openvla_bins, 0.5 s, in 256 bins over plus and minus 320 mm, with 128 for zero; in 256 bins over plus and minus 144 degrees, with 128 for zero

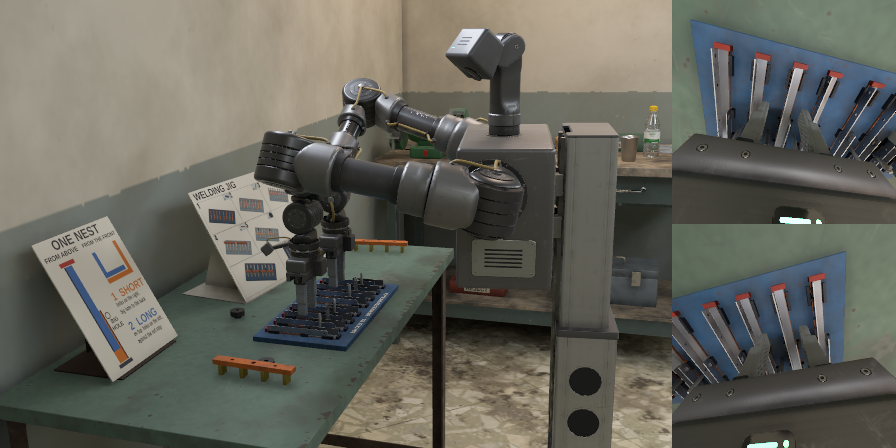R 2 135 1962, 3 97 25, 34 -24 91, 42. L -64 183 1781, 3 97 24, 34 -24 91, 42. Base. Camera 655, -3 -97 -24

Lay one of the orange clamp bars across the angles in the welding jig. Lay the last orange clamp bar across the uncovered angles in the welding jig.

136 118 153 128 127 128 98 119 132 101 128 128 128 98 128 128 128
